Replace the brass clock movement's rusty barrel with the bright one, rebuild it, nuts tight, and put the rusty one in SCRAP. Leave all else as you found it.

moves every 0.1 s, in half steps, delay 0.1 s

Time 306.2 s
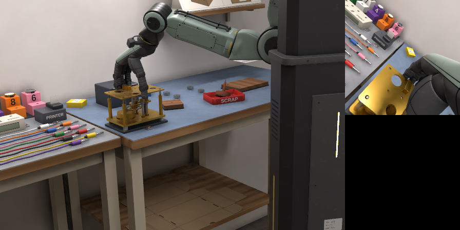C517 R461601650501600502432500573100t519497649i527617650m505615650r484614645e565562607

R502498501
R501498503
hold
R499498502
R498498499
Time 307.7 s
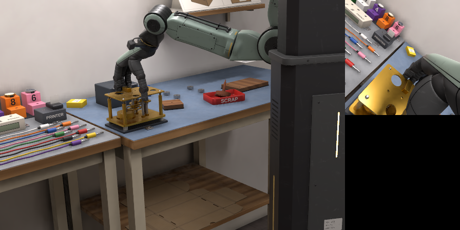C517 R461602651501600501432500573100t519497649i527617650m505615650r484614645e565562607

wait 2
R500500500498500499500
Rt501532501i500480502
R500500500
R501502498
R503502499
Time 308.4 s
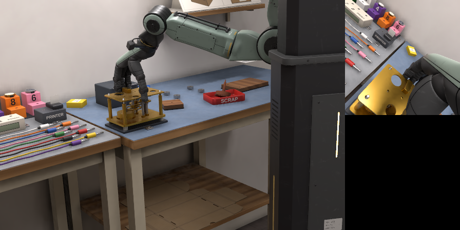C517 R461603651501600501432501573100t520497649i527617650m505615650r484614645e565562607

hold
R502500501
R500502500
R500502500
R500500500
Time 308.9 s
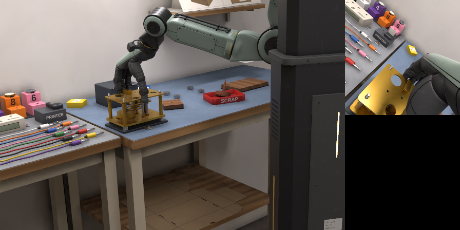C517 R461604651502600501432501573100t520497649i527617650m505615650r484614645e565562607

R500500500
R501500498
R501500498
hold
hold
R500500500t500524501i500485502m500493500r500496500
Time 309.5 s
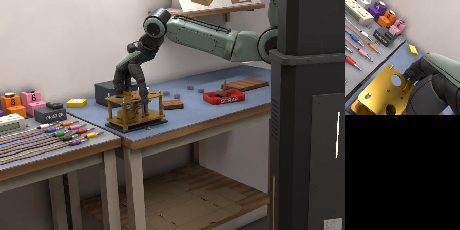C517 R461605651501600501432501573100t520497649i527617650m505615650r484614645e565562607

R500500500500498500500t500508501i500495501m500498500r500499500
Rt500499500i500501500m500501500r500501500
R502500501500500500500
Ri500501500m500501500r500501500
Rt500500501i500501500m500501500r500502500
Rt500498500i500503500m500503500r500503500
R500498500t500494499i500505500m500508500r500508500
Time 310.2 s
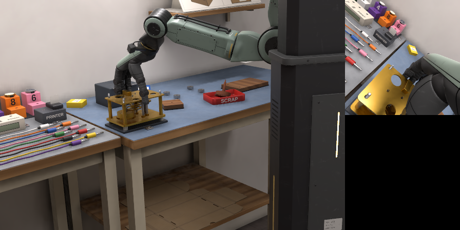C517 R461605651501600501431500573106t520493649i527620650m505617650r484616645e565562607

R500482500t500493498i500505499m500508500r500510500
R500466500t500495499
R501460498
R501462498
R500476500
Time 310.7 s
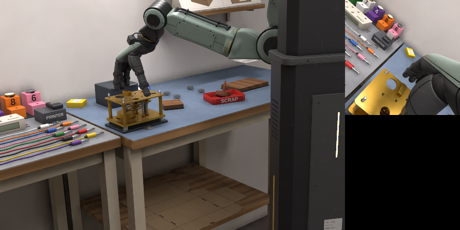C517 R461598651501600501431500573115t520486647i527625649m505625650r483626645e564561607

hold
hold
hold
hold
Ri501500500m501500500r500490501
Ri502500500m502500500r500461496
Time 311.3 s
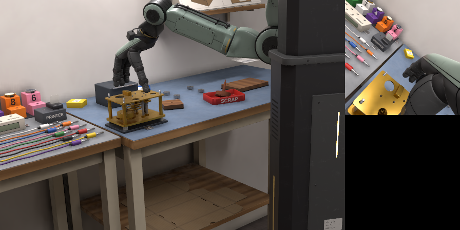C517 R461596651501600501431501573115t520487647i527625649m505625650r483626645e564561607

Ri503500500m503500500r502429468
Rr503438439
Rr503468447
hold
Rr501499492
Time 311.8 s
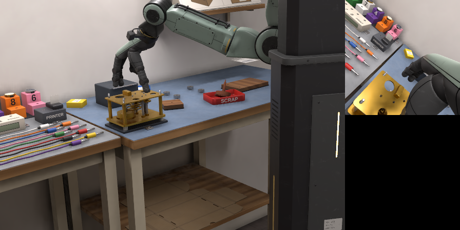C517 R461596651501600501431501573115t520487647i530625649m508625650r486548587e564561607

Rr500500494
hold
Rr500501498
hold
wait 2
R511498526500492500500t499506501i500495501m500498500
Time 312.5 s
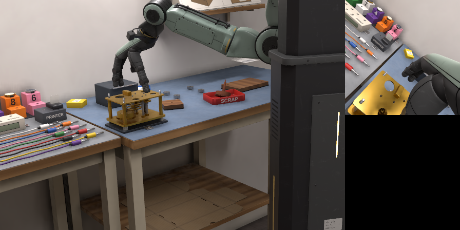C517 R461596651501600501431501573115t520487647i530625649m508625650r487548580e564561607

R522494555500482500500t499510501i500491501m500495500
R532494579500474500500t499512501i500489501m500492500
R538496594499468502500t500511500i500490500m500490500
R539500599501466503500t500510500i500490500m500489500
R537506598502466501500t500510500i500490500m500489500
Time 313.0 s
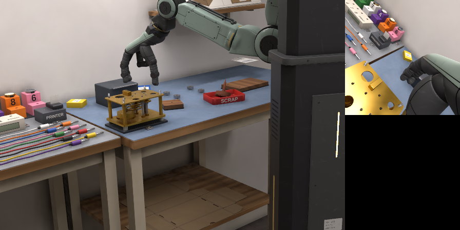C517 R468595669501600500417501556092t519502649i530611650m508615650r487548580e565561610

R537514600500466500500t500511500i500490500m500490500
R536526604500464500500t500511500i500490500m500490500
R537536607501462498500t500511500i500489500m500489500
R535540599503462499500t500510500i500489500m500489500
R534542592502464501500t500509500i500489500m500489500
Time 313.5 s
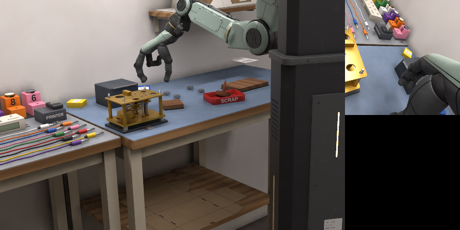C517 R478602698501600500403500524058t519518649i530594650m508598650r487548580e560559625

R534538580500462500500t500508500i500495500m500489500
R534530571500460500500t500502500i500496500m500495500
R535524565500460500500t500502500m500496500
R537520557501460498500t501505499i500495499m500497499r500500499
R537514550503460499500t500501500i500499500m500499500
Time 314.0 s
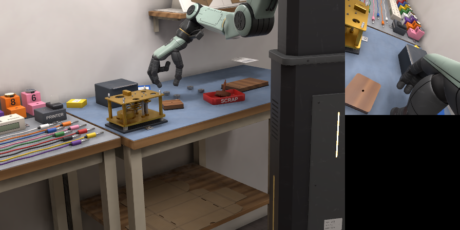C517 R488611718500600500401500486040t519526649i530585650m508586650r487548580e555549648

R532508541502464501500
R528504531500470500500t500499500
R517502519500480500500r500500501
R508500507501492498500
R502498501501498498500
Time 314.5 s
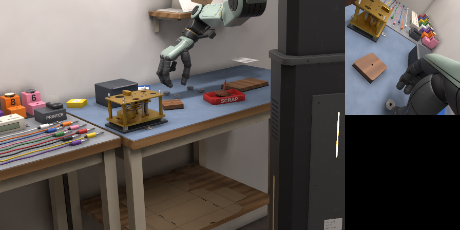C517 R495613727499600500408499460037t520528648i530584650m508585650r487548580e553537666

hold
hold
R500520500
R502540501t500501500i500499500m500498500
R502540501t500502500i500498500r500500499
